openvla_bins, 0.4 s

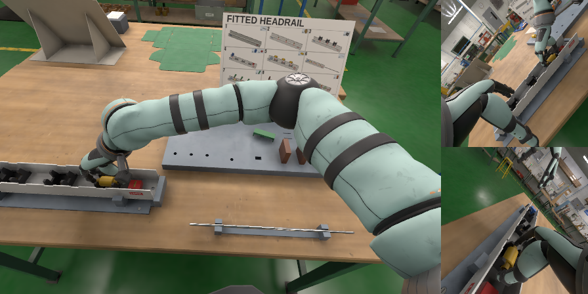R -266 79 491, -5 65 76, -100 -6 -1, 37, tips 13 5 105, 13 73 105, 5 36 60. L -444 86 339, -5 65 76, -13 75 -65, 81, tips 13 10 103, 18 -89 104, 3 -90 105. Base. Head -18 42. Camera 466, 5 -65 -76

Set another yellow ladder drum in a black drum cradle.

131 110 112 128 128 128 119 128 129 128 128 128 128 128 128 128 128 128 128 128 128 128 255 128 128 128 128 128 128 128 128 128 128 128 128 128 128
